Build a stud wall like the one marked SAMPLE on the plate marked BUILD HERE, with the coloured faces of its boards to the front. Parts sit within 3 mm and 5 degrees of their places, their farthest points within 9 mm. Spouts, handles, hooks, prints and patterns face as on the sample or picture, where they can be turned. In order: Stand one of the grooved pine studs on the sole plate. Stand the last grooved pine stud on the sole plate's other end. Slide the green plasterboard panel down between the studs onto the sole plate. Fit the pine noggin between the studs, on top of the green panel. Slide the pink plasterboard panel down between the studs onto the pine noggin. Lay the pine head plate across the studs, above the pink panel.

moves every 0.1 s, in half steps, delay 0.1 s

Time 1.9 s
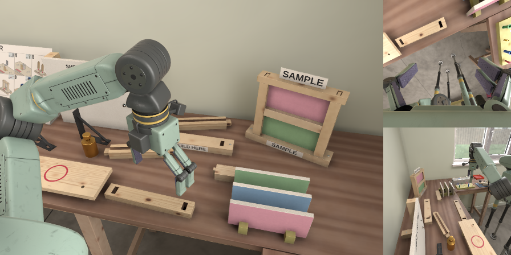C537 R481611357502600500579498439120e401590377

hold
R500496500
R500488500e500488500
R500480500e500480500
R500486500e498484501
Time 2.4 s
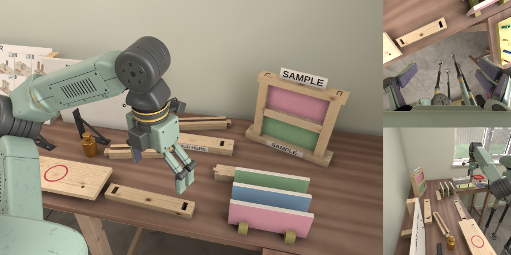C537 R481609357502600500579498439120e401589377

R500496500
hold
hold
hold
B501499500
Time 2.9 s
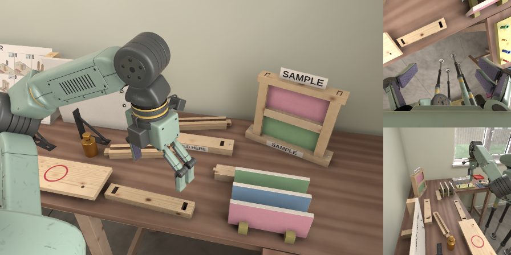C537 R481608357502600500579498439120e401587377

B505494500
B513485500
B521475500
B526469500
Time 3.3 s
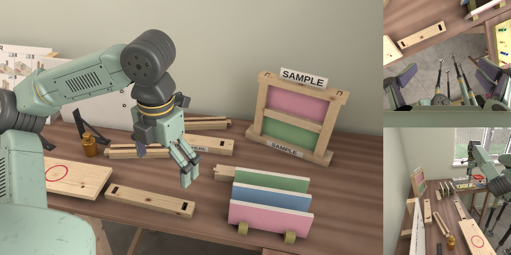C537 R483607358503600501579498439120e404587379

B528466500
B527468500
B521475500
B514484500
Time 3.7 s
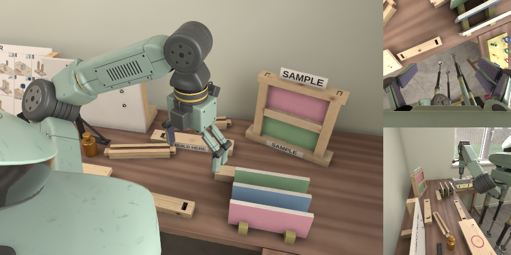C537 R500608370502600500579498439120e418587389

hold
hold
hold
hold
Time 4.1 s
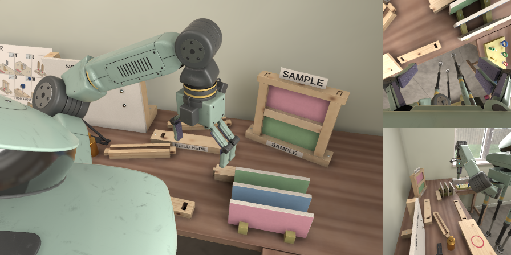C537 R502608372502600500579498439120e423587392

hold
hold
hold
R500496504503500498460
R502492515510500496460
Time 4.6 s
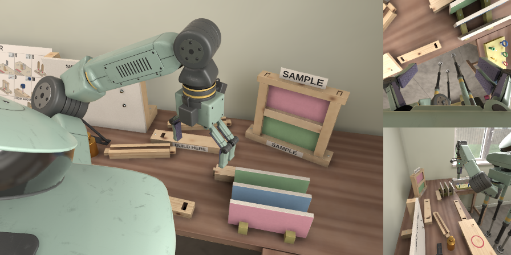C537 R502608372502600500579498439120e423587392

R506502536517500494460
R510518558521502492460
R512534580523502491460
R513544593523502491468
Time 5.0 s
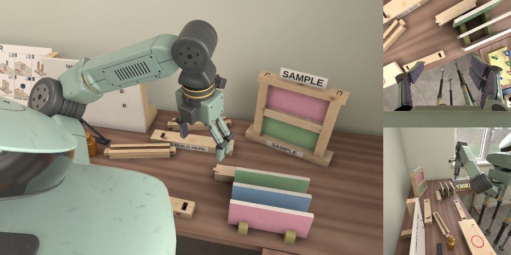C537 R504609381507599513579502439094e421588392

R512552596521504489500e476550517
R510558600520508487500e469562519
R503562597519514486500e451554504
R499562594517518485500e439548493
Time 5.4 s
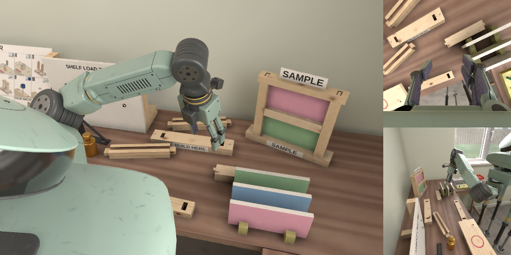C537 R506619399514596525577505437066e416598396

R497558594514526484500
R497556598509532485500
R502550602506532487500
R506540605503532486500
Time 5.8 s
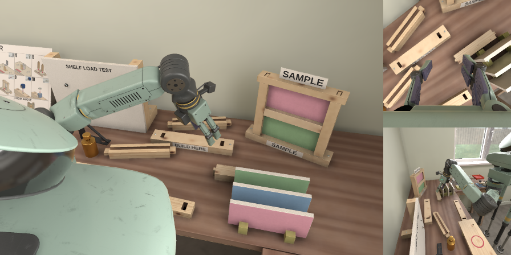C537 R506633422531591529564503423066e405611396

R511534606503532486500
R513530605503530489500
R515528608503528489500
R517526607503528486500
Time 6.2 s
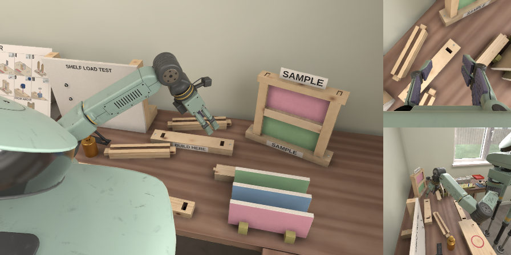C537 R508640444544587522545500410066e405625398

R517528604503528486500
R519528608505528485500
R520528605505528485500
R519528599507530484500
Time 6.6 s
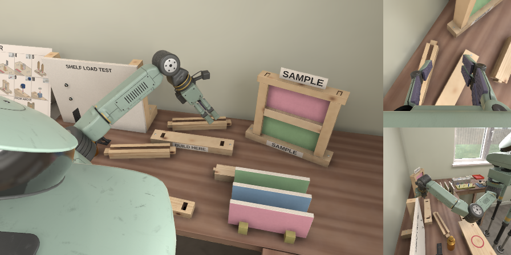C537 R511645464554583514528498404066e415632403

R516528575505528485500
R512528554505522485500
R506526529505514490500
R503522512503510493500
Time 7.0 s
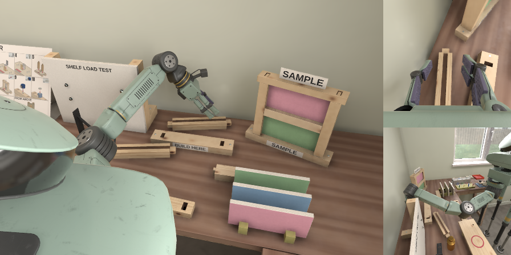C537 R514651480564576504508499400066e428635407

R502512503
R503504501
hold
hold
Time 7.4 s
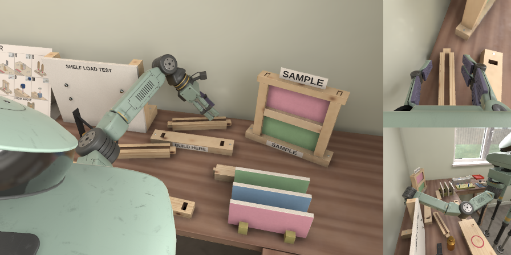C537 R515654482567574502503500400066e430637407

hold
Re487474498
hold
hold
Re478430490
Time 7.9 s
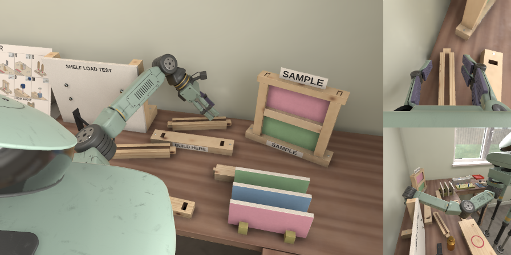C537 R515654482567574502503500400066e428634407

Re477406489
Re488420488
Re499440491
Re504446491
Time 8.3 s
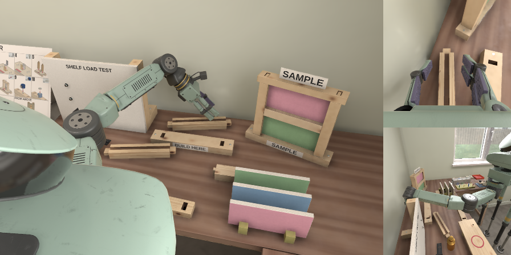C537 R515654482567574502503500400066e425620405

R500500500e508450490
Re514448489
Re519448488
Re521452489
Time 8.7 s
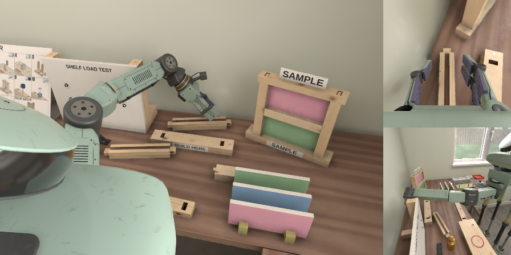C537 R515654482567574502503500400066e427609403

Re524456490
Re526460489
Re523468491
hold
